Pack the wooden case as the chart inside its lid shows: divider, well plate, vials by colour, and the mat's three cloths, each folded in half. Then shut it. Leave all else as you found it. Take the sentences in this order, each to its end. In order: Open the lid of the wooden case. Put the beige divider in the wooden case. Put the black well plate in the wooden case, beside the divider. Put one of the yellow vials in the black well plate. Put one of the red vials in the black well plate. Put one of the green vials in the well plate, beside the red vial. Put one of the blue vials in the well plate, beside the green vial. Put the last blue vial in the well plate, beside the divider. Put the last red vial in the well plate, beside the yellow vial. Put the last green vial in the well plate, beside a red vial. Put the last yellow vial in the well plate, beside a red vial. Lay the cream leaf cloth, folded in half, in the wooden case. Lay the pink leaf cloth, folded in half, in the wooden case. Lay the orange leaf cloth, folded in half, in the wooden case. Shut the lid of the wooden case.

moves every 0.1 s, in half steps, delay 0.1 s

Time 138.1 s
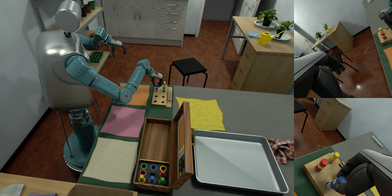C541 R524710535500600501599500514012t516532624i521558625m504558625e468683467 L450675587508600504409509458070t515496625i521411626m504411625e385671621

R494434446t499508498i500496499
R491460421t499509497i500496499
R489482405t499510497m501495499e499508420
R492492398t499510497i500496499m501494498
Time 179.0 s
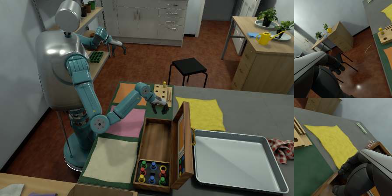C541 R525702456500600499599501514028t515526624i521568626m504569625e449680409 L450675587508600504409509458070t515496625i521411626m504411625e385671621

R519500600
R518500601
R518500601
R518500601
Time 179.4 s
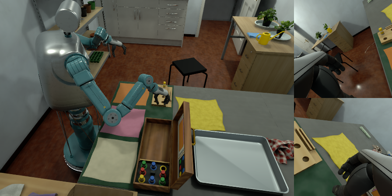C541 R529702477499600499599501514028t515526624i521568626m504569625e460683425 L450676587508600504409509458070t515496625i521411626m504411625e385671621

R518502601
R516502603
R516502603
R516502601
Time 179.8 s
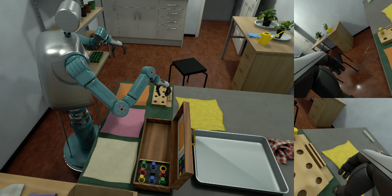C541 R533702499499600500599501514028t515526624i521568626m504569625e467684443 L450675587508600504409509458070t515496625i521411626m504411625e385671621

R516502601
R516502601
R516502601
R514506601e522462572
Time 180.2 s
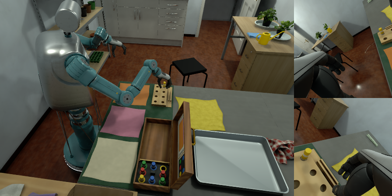C541 R536703521499600499599501514028t515526624i521568626m504569625e472681462 L450675587508600504409509458070t515496625i521411626m504411625e385671621

R513514599e518458568
R514522591e506462572
R508526572
R505526548
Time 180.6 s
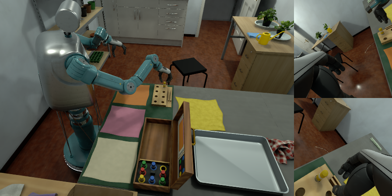C541 R539705541499600499599501514028t515526624i521568626m504569625e475672479 L450675587508600504409509458070t515496625i521411626m504411625e385671621

R502518522
hold
hold
hold
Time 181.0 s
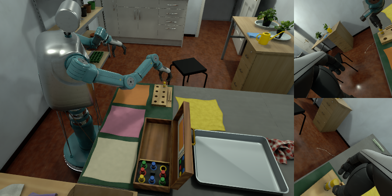C541 R539709548500600500599500514028t515526624i521568626m504569625e474670484 L450675587508600504409509458070t515496625i521411626m504411625e385671621

R502508500
R502516502502500500500
R500524502
R500526500
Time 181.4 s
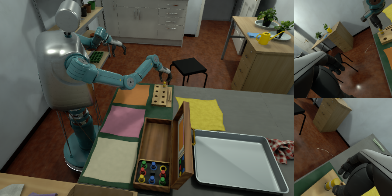C541 R540710548500600500599500514028t515526624i521568626m504569625e474670484 L450675587508600504409509458070t515496625i521411626m504411625e385671621

R500524500
R500518500
R500510500
hold
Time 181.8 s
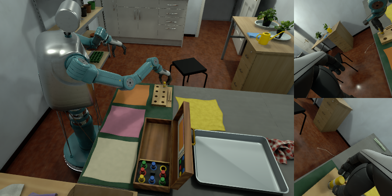C541 R540715548500600501599500514028t515526624i521568626m504569625e473671484 L450676587508600504409509458070t515496625i521411626m504411625e385671621

hold
Rt501503500i500496500m500497500
Rt501505500i500494500m500495500
Ri500494500m500495500
Rt500504500i500494500m500495500
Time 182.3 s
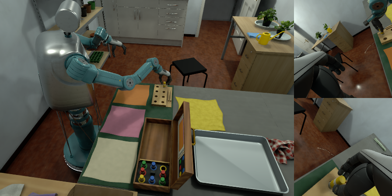C541 R540716548500600501599500514022t515528624i521565626m504566625e472671485 L450675587508600504409509458070t515496625i521411626m504411625e385671621

Rt500503500m500495500
Rt500503500
Rt499500500i500497499m500499500
Rt500505498i499494498m500499499
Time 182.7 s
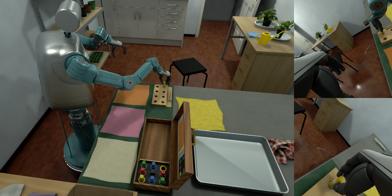C541 R540716548500600501599500514014t515531624i522560626m504560626e472671485 L450675587508600504409509458070t515496625i521411626m504411625e385671621

Rt501511497i499491497m500497498
Rt502512496
Rt501509498i500494498
hold
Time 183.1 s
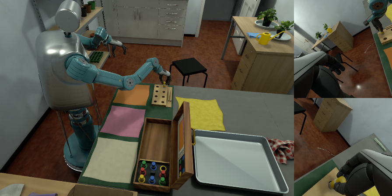C541 R540716548500600501599500514011t515533624i521558625m504560625e472671485 L450676587508600504409509458070t515496625i521411626m504411625e385671621

hold
hold
hold
hold
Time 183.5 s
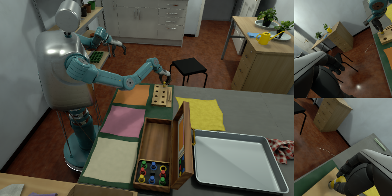C541 R540716548500600501599500514011t515533624i522558625m504560625e472671485 L450675587508600504409509458070t515496625i521411626m504411625e385671621

R500474500
R500446498
R498422486
R496416468498502500500
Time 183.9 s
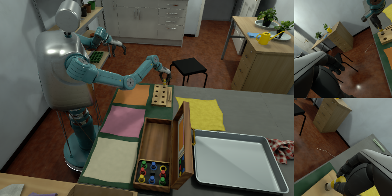C541 R540708548500600501599500514011t515533624i522558625m504560625e473671484 L450675587508600504409509458070t515496625i521411626m504411625e385671621

R493434442
R489462417498500500500t502511497i499492498m501497499
R485484401t502512496i499492497m501496499e502532411
R482494397i499491497
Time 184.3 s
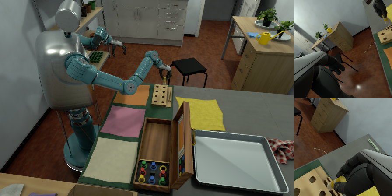C541 R538696534501600500599499514011t515533624i522558626m504560625e476673475 L450676587508600504409509459070t515496625i521411626m504411625e385671621

R482498395
R482500395i499492497
R482500395t501511497
R482500395
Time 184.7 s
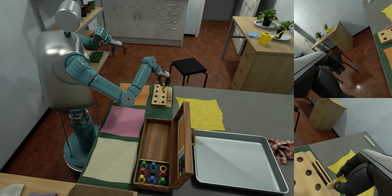C541 R534695512501600500599499514011t515533624i522558625m504560625e474679456 L450676587508600504409509459070t515496625i521411626m504411625e385671621

R484500397t501510497
R484500397
R482500397
R482500397e465490407
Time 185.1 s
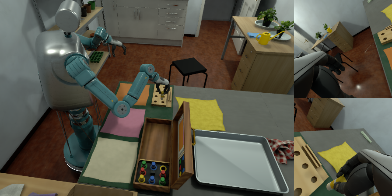C541 R531695490501600500599499514011t515533624i521558625m504560625e469681437 L450676587508600504409509459070t515496625i521411626m504411625e385671621

R482498397
R484498397t501509498i499494498m500497499
R484500399t501507498i499495498m500498499
R484500397t501509497
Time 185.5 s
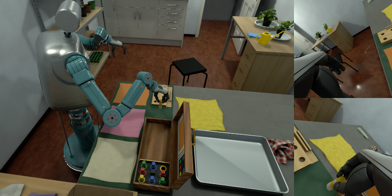C541 R527695468501600500599499514011t515533624i521558625m504560625e460678417 L450675587508600504409509459070t515496625i521411626m504411625e385671621

R486500397t501510497i500494498m500497499
R488500397t501511497i500493498
R490500398t501512496i499491497m500496498
R494500396
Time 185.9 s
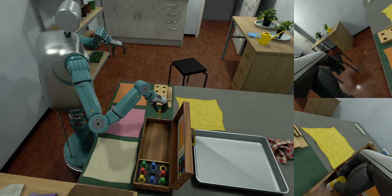C541 R525695447500600500599500514011t515533624i522558626m504560625e448674403 L450675587508600504409509459070t515496625i521411626m504411625e385671621

R496500396
R498500396t501511497
R502500397
R504502397
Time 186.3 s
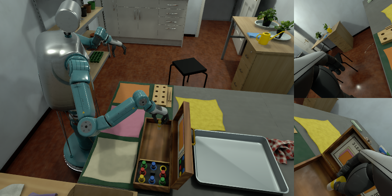C541 R524695424500600500599500514011t515533624i521558625m504560625e438673397 L450676587508600504409509459070t515496625i521411626m504411625e385671621

R504502397
R506500397
R506498397
R504500397
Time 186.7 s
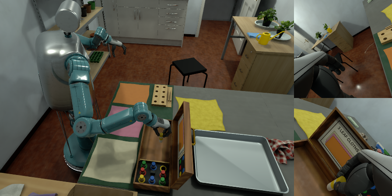C541 R525695402500600500599500514011t515533624i521558625m504560625e434671395 L450675587508600504409509458070t515496625i521411626m504411625e385671621

R504502397
R505504399
R503518405
R501536419
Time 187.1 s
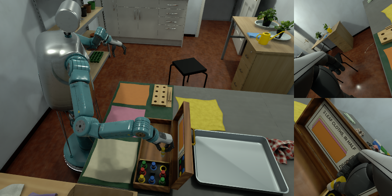C541 R526696381500600500599500514011t515533624i521558625m504560625e436667393 L450675587508600504409509459070t515496625i521411626m504411625e385671621

R501544452
R502542484
R500528500t500510497i500492498m501497499
Rt500507498i500495498m501498499
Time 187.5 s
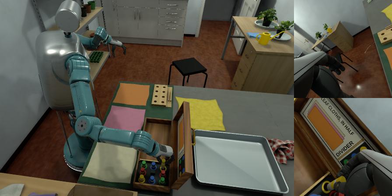C541 R527704372500600500599500514011t515533624i521558625m504560625e438666393 L450676587508600504409509458070t515496625i521411626m504411625e385671621

hold
R500500500t500506498
Rt500507498
R504504502t500508497i500494498
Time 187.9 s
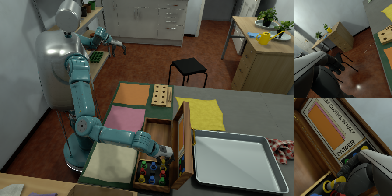C541 R527705372500600500599500514011t515533624i521558625m504560625e438667393 L450675587508600504409509458070t515496625i521411626m504411625e385671621

R506506503
R504506504m500497499
R502504502
R500504500
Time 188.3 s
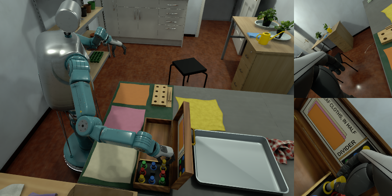C541 R527706373500600500599500514011t515533623i522558625m504560625e439667394 L450676587508600504409509458070t515496625i521411626m504411625e385671621

R500506500
R500508500
R500508500
R500508500
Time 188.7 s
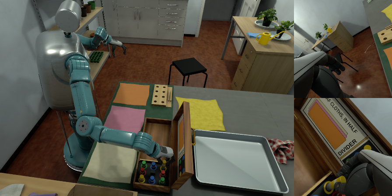C541 R528707373500600500599500514011t515533623i522558625m504560625e439667394 L450675587508600504409509458070t515496625i521411626m504411625e385671621

R500508500t501508498
R500510502
R500510502
R500512500
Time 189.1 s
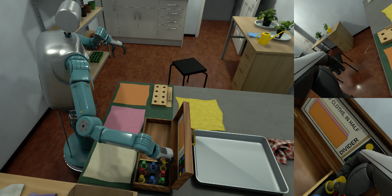C541 R528709373500600500599500514011t515533623i522558625m504560625e439668394 L450675587508600504409509458070t515496625i521411626m504411625e385671621

R500512498
R500512500
R500510500
R500510500
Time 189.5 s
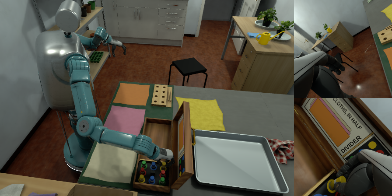C541 R528712373500600500599500514011t515533623i522558625m504560625e439669395 L450675587508600504409509458070t515496625i521411626m504411625e385671621

R500510500
R500508500
R500508500t502508498
R500508500
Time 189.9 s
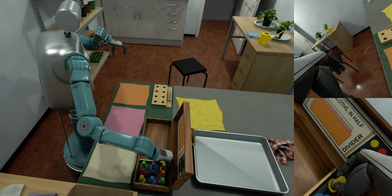C541 R528714373500600500599500514011t515533623i522558625m504560625e439669395 L450675587508600504409509458070t515496625i521411626m504411625e385671621

R500506500
R500504500
R500506500
Rt501509498
R500500500t502511497i499493498m500496499
hold
